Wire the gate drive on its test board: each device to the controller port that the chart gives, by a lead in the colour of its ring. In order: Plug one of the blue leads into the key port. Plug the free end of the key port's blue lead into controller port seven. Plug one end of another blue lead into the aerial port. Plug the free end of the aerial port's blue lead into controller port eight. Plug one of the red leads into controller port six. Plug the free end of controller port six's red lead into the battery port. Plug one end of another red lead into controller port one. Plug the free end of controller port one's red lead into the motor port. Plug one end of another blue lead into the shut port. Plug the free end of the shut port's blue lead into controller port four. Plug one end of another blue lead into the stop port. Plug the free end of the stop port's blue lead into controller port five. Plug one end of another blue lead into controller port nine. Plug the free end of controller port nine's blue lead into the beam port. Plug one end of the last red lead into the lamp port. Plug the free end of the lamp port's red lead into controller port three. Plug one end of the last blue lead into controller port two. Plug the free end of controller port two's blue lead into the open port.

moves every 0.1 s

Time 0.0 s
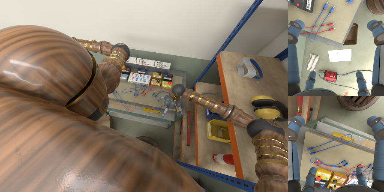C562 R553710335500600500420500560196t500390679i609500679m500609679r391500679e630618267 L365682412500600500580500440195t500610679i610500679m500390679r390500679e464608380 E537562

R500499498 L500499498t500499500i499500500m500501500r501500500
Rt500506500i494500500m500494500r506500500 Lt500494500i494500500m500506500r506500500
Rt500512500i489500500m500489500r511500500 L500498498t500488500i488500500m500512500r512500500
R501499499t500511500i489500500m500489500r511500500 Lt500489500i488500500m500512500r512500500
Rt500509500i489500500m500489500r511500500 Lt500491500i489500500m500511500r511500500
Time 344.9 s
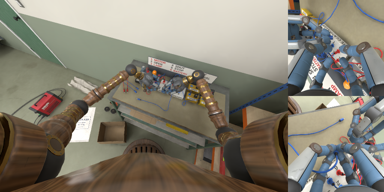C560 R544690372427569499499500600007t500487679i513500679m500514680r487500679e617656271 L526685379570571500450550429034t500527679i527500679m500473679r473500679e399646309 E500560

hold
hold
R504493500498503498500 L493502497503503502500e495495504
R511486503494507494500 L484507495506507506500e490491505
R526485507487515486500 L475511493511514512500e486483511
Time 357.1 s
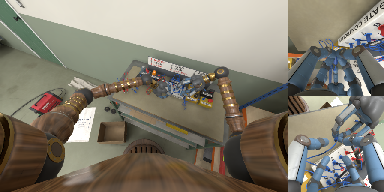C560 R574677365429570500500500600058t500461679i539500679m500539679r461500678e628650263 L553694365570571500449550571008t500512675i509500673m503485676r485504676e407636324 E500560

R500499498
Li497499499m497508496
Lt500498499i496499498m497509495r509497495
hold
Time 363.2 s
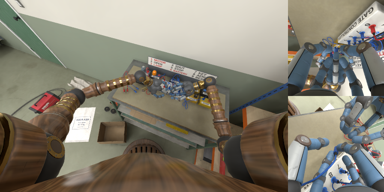C560 R560691365420560502501498600054t500464680i514504680m500537679r485496681e616659259 L542685364570571500449550571034t500527679i527500679m500473679r473500679e397633322 E500560

Rt500515502i495508497m500489501r510492495
Rt500516497i496496498m500489500r508503496
Ri499490500m500489500r500509500
Ri501490501m500489500r498508501
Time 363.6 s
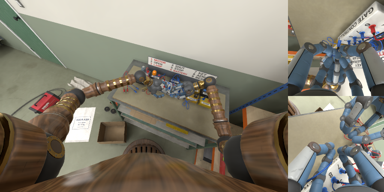C560 R560691365420560502501498600022t500483681i510507678m500523681r491495678e616659259 L542685364570571500449550571034t500527679i527500679m500473679r473500679e397633322 E500560

Ri502494501m500489498r497504501
Rr497502501
hold
hold
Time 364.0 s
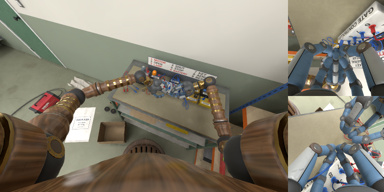C560 R560691365420560502501498600009t500486680i512500679m500514679r488500679e616659259 L542685364570571500449550571034t500527679i527500679m500473679r473500679e397633322 E500560

hold
Rt500506500i494500500m500494500r505500500
hold
Rt500507499i493500500m500493499r506500500
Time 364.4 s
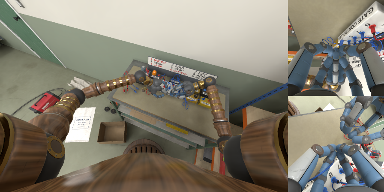C560 R560691365420560502501498600006t500488681i511500681m500513681r489500680e616659259 L542685364570571500449550571034t500527679i527500679m500473679r473500679e397633322 E500560

Rt500510499i491500499m500490500r509500500
Rt500510498i490499498m500489498r510500499
Rt500511497i490499497m500488496r510499497
Rt500516490i479499489m500477488r522499489
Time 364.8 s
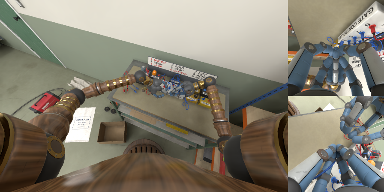C560 R560691365420560502501498600003t500489684i510500684m500511684r490500684e616659259 L542685364570571500449550571034t500527679i527500679m500473679r473500679e397633322 E500560

Rt500526484i466500480m500466480r534500480
Rt500533479i456501471m500457472r544501471
hold
Rm500459472
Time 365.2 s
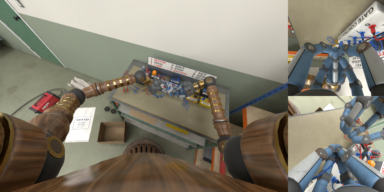C560 R560691365420560502501498600000t500489683i509498683m500508683r491498683e616659259 L542685364570571500449550571034t500527679i527500679m500473679r473500679e397633322 E500560

hold
hold
hold
hold
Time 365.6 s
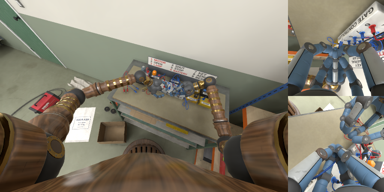C560 R560691365420560502501498600000t500489684i509498683m500508682r491498683e616659259 L542685364570571500449550571034t500527679i527500679m500473679r473500679e397633322 E500560

hold
hold
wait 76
R499495498
R499492496
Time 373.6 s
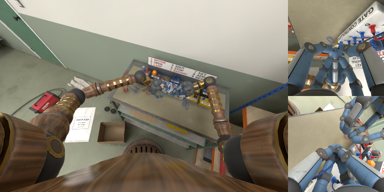C560 R560691364420560502501498600000t500489684i509498683m500508682r491498683e616659259 L542685364570571500449550571034t500527679i527500679m500473679r473500679e397633322 E500560

R500489490
R501488481500500499500e501501487
R502494467500500492500e500502475
R503502456499500483500e501502468
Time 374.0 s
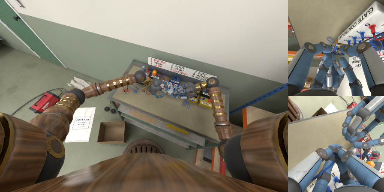C560 R561687356423564502501498600000t500489684i509498683m500508682r491498683e615660251 L542685364570571500449550571034t500527679i527500679m500473679r473500679e397633321 E500560

R500514459499499471500e509496477
R498526468498499461500
R497533477498499457500
R497536483498499457500
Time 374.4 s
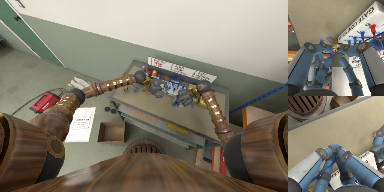C560 R563699343465594501501499600000t500489684i509498683m500507682r491498683e621657246 L542685365570571500449550571034t500527679i527500679m500473679r473500679e397633322 E500560

R497534487499500467500e517486532
R498530489500500480500e522481528
R500522491500500490500e520482520
R500513493e513488512
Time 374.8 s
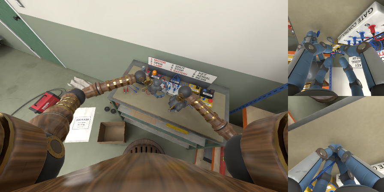C560 R564712338500600500500500600000t500489684i509498683m500507682r491498683e629650256 L542685364570571500449550571034t500527679i527500679m500473679r473500679e397633321 E500560

R499505496e506494506
hold
hold
hold
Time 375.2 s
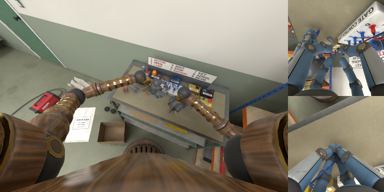C560 R564714337500600500501500600000t500488684i509498683m500507682r491498683e631649258 L542685365570571500449550571034t500527679i527500679m500473679r473500679e397633322 E500560

R499500499
hold
R500501499
hold
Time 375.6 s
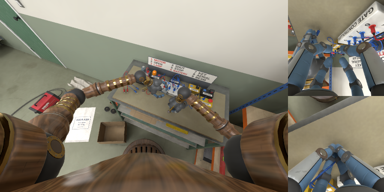C560 R564714337500600500500500600000t500488684i509498683m500507682r491498683e631649257 L542685365570571500449550571034t500527679i527500679m500473679r473500679e397633322 E500560

hold
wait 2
Rt500526483i465502477m500467478r535502477
Rt500505492i491502491m500492492r509502491
Rt500480496i521502496m500522497r479502496
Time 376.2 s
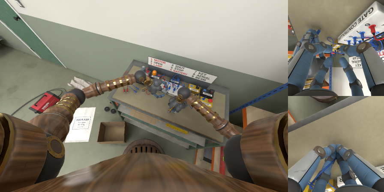C560 R564714337500600500500500600003t500487681i510499682m500510683r490499682e631649257 L542685365570571500449550571034t500527679i527500679m500473679r473500679e397633322 E500560

Rt500474497i529501496m500529496r471501496
Ri528501498m500528498r472501498
Rt500488499
Rm500507500r493500500
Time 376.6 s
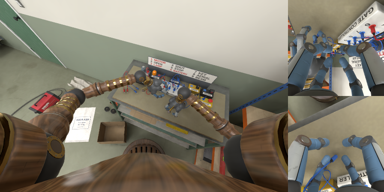C560 R564714337499600500500500600056t500462679i537500679m500538679r463500679e631649257 L542685365570571500449550571034t500527679i527500679m500473679r473500679e397633322 E500560

Rt500498500
hold
hold
hold
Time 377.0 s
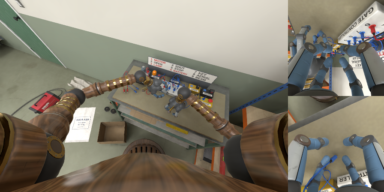C560 R564714337499600500500500600058t500461679i539500679m500539679r462500679e631649257 L542685365570571500449550571034t500527679i527500679m500473679r473500679e397633322 E500560

hold
R499491499
R499480499
R499473499e506492511
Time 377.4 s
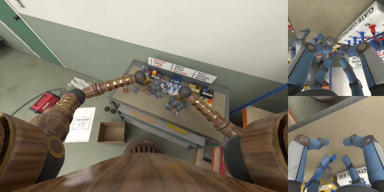C560 R564709337499600500501500600058t500461679i539500679m500539679r462500679e632648258 L542685365570571500449550571034t500527679i527500679m500473679r473500679e397633322 E500560

R500471499e514484518
R500471499e518479522
R499471499e518476523
R499478499r499500500e512481517
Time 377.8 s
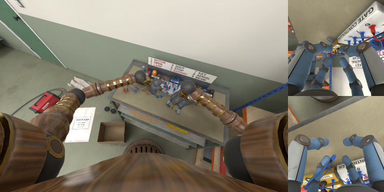C560 R564696337500600501500499600058t500461679i539500679m500539679r462500679e639640265 L542685365570571500449550571034t500527679i527500679m500473679r473500679e397633322 E500560

R499490499e505492509
hold
hold
hold
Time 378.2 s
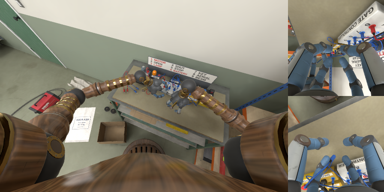C560 R564695337499600500500500600058t500461679i539500679m500539679r461500679e640637267 L542685365570571500449550571034t500527679i527500679m500473679r473500679e397633322 E500560

hold
hold
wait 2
R498502496r501500500
R497506493
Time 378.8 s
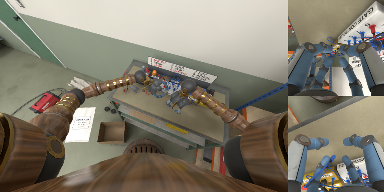C560 R564696337499600500500500600058t500461679i539500679m500539679r461500679e640637267 L542685364570571500449550571034t500527679i527500679m500473679r473500679e397633322 E500560

R494512489
R492517485
R492519484
R493518484
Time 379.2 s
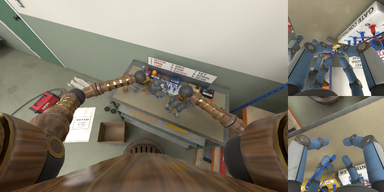C560 R561703331499600500500500600058t500461679i539500679m500539679r462500679e640639263 L542685364570571500449550571034t500527679i527500679m500473679r473500679e397633322 E500560

R494513487
R496508492
R498503496r499500500
hold
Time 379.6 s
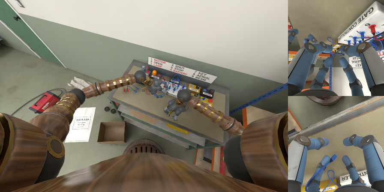C560 R560707328500600500501500600058t500461679i539500679m500539679r462500679e639640260 L542685365570571500449550571034t500527679i527500679m500473679r473500679e397633322 E500560

hold
hold
hold
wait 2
Rr492500500
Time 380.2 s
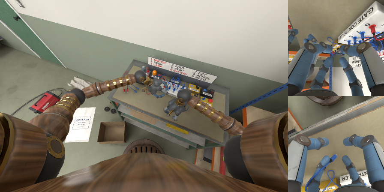C560 R560707328499600500500500600058t500461679i539500679m500539679r461500679e639640260 L542685365570571500449550571034t500527679i527500679m500473679r473500679e397633322 E500560

Rr487500503
Rr487500503
Rr487500502
Rr487500502
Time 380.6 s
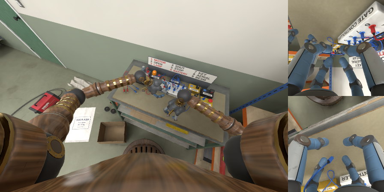C560 R560707328499600500500500600058t500461679i539500679m500539679r447500682e639640260 L542685365570571500449550571034t500527679i527500679m500473679r473500679e397633322 E500560

Rr487500501
Rr487500501
Rr486500500
Rr486500500
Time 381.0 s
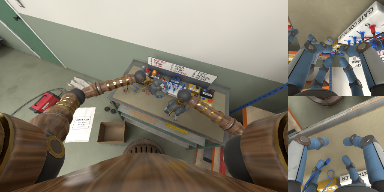C560 R560707328499600500500500600058t500461679i539500679m500539679r431500683e639640260 L542685365570571500449550571034t500527679i527500679m500473679r473500679e397633322 E500560

Rr486500500
Rr486500499
Rr486500498
Rr486500498
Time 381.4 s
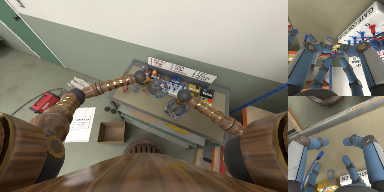C560 R560707328499600500500500600059t500461679i539500679m500539679r414500682e639640260 L542685365570571500449550571034t500527679i527500679m500473679r473500679e397633322 E500560

Rr486500497
Rr486500497
Rr487500496
Rr490500497
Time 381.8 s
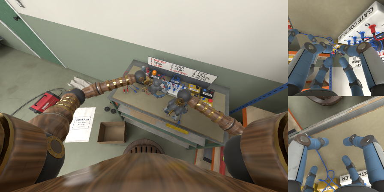C560 R560707328499600500500500600059t500461679i539500679m500539679r397500679e639640260 L542685365570571500449550571034t500527679i527500679m500473679r473500679e397633322 E500560

Rr492500498
hold
Rr508500502
Rr513500504
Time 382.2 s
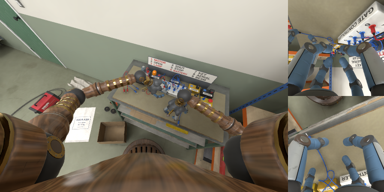C560 R560707328499600500500500600059t500461679i539500679m500539679r391500677e639640260 L542685365570571500449550571034t500527679i527500679m500473679r473500679e397633322 E500560

Rr514500504
Rr514500503
Rr514500503
Rr514500502
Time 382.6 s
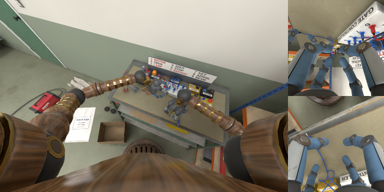C560 R560707328499600500500500600059t500461679i539500679m500539679r409500682e639640260 L542685365570571500449550571034t500527679i527500679m500473679r473500679e397633322 E500560

Rr514500502
Rr514500501
Rr514500501
Rr514500500
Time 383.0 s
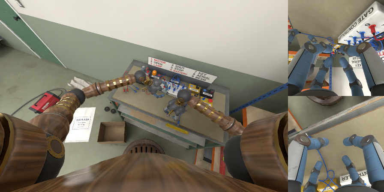C560 R560707328499600500500500600059t500461679i539500679m500539679r426500684e639640260 L542685365570571500449550571034t500527679i527500679m500473679r473500679e397633322 E500560

Rr514500500
Rr514500499
Rr513500498
R500498500500499500500r517500495
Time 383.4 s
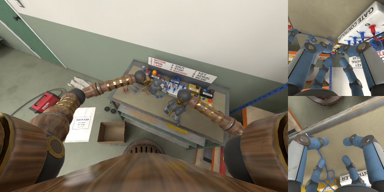C560 R560707328499600500500500600059t500461679i539500679m500539679r443500683e639640260 L542685365570571500449550571034t500527679i527500679m500473679r473500679e397633322 E500560

R504493503499498502500r517500496
R509487508497496506500
R517478516494491513500r507500499
R524470523491486521500r504500500
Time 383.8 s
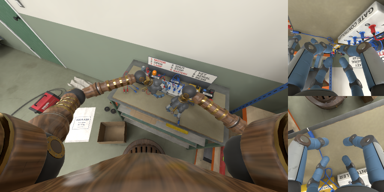C560 R564702332490599495492504600058t500461679i539500679m500539679r459500679e643637260 L542685365570571500449550571034t500527679i527500679m500473679r473500679e397633322 E500560

R528466526490483527500r502500500
R528465527491482531500
R528465527493483531500 L502501493498498501500
R527464527495485531500 L507504486496496503500
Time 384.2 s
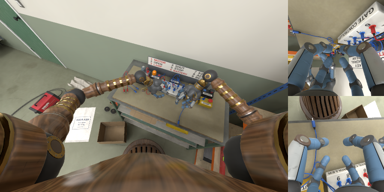C560 R574686343454585475464508593058t500461679i539500679m500539679r461500679e647629264 L542685364570572500448550569034t500527679i527500679m500473679r473500679e397633322 E500560

R521471521498490524500 L515508474492491508500e523515497
R513481513499495513500 L522512463487484513500e538522496
R507489506500497506500 L526513457485479516500e547518501
R503494502 L526513459486476518500
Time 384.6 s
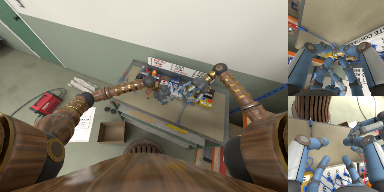C560 R581677350438571467453500588058t500461679i539500679m500539679r461500679e647627270 L551691350557582500427550547034t500527679i527500679m500473679r473500679e411641320 E500560

L525512462487475519500
L523512464488474518500
L522512465490474517500
L522512465491474517500e559493508
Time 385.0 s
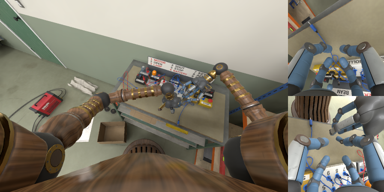C560 R581677350437571467453500588058t500461679i539500679m500539679r461500679e647627271 L560697334532595501405532506034t500527679i527500679m500473679r473500679e435644322 E500560

L522512463493474517500e560479517
L524512462496475516500e562476514
L525513461497476516500e564475508
L520511467498481512500e554480502
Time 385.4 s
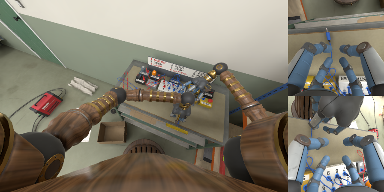C560 R581677350438571467453500588058t500461679i539500679m500539679r461500679e647627271 L569703320510600500404509472034t500527679i527500679m500473679r473500679e462635327 E500560

L514507476500488507500e536491496
L507504486500494503500
L501501494
L498499499
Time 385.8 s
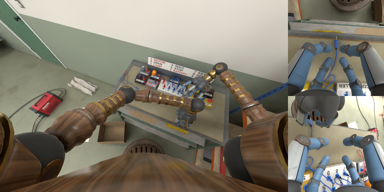C560 R580677350438571467453500588058t500461679i539500679m500539679r461500679e646627271 L574706312499600500410499457034t500527679i527500679m500473679r473500679e471632326 E500560

hold
hold
R503499501500504500500 L499502497
R507499504500509499500 L497505493
